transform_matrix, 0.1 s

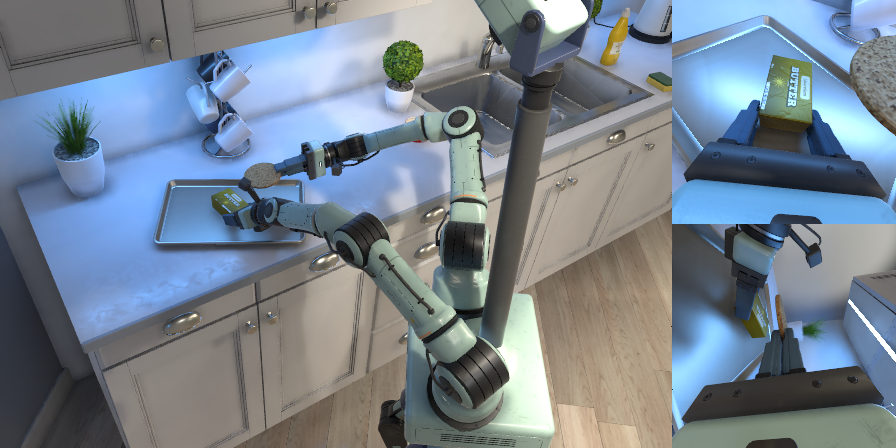R 446 -415 117, 87 48 -12, 9 9 99, 5. L 540 -327 24, 63 -54 -56, -66 -75 0, 65. Camera 181 862 1070, 6 -75 -66, -99 -12 4
right matrix: -0.487 0.088 0.869 0.446 0.873 0.090 0.480 -0.415 -0.036 0.992 -0.120 0.117; gripper: 0.005
left matrix: 0.420 -0.657 0.626 0.540 -0.369 -0.754 -0.544 -0.327 0.829 -0.002 -0.559 0.024; gripper: 0.065

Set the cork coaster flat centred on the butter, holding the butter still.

right matrix: -0.591 0.106 0.800 0.505 0.806 0.109 0.581 -0.402 -0.026 0.988 -0.150 0.111; gripper: 0.007
left matrix: 0.419 -0.657 0.626 0.540 -0.369 -0.754 -0.544 -0.327 0.830 -0.003 -0.558 0.024; gripper: 0.064
